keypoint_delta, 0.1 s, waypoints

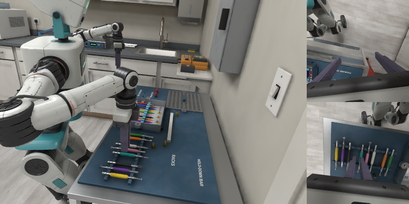R -69 454 587, 1 100 1, 14 -1 99, 15. L -222 373 1357, 0 100 0, -22 0 98, 128. Base. Camera 533, 3 42 91, 100 -7 0

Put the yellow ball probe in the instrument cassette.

R494501430500499498500499498 L500500500499500500499500500 B500500500
